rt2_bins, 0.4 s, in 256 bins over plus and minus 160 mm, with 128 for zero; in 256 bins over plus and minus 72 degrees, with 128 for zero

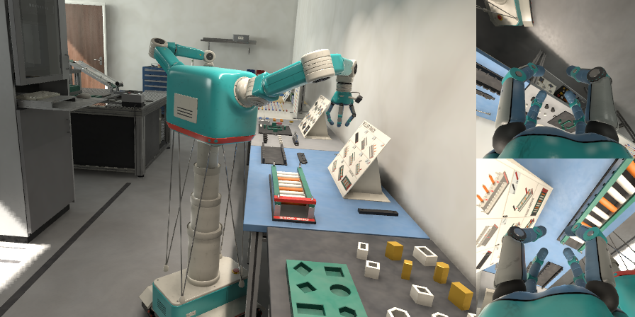R 304 -480 304, 1 -1 -100, -57 82 -1, 42, tips 0 -28 123, 28 0 123, 0 27 123, -28 0 123. L 309 485 301, 1 0 -100, -71 70 -1, 49, tips 0 31 123, 31 0 123, 0 -31 123, -31 0 123. Base. Camera -956 -1409 559, 60 75 -27, 79 -61 6

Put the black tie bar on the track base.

0 128 129 128 128 128 128 170 128 128 128 128 128 128 128 128 128 128 128 128 129 127 128 128 128 128 156 128 128 128 128 128 128 128 128 128 128 128 128 129 129 126
